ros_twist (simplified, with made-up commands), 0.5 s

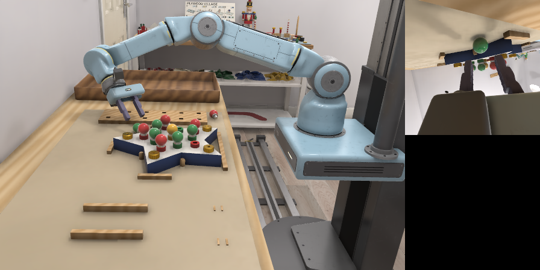R 665 137 825, -47 57 -67, -78 -63 1, 36. Base. Camera 493 1129 1181, -4 -92 -38, -100 3 3

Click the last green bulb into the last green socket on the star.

twist: {linear: {x: -0.014, y: 0.015, z: -0.050}, angular: {x: 0.00, y: 0.00, z: -0.04}}
gripper: {position: 0.036}
cmd_vel: {linear: {x: 0.000, y: 0.000}, angular: {z: 0.000}}
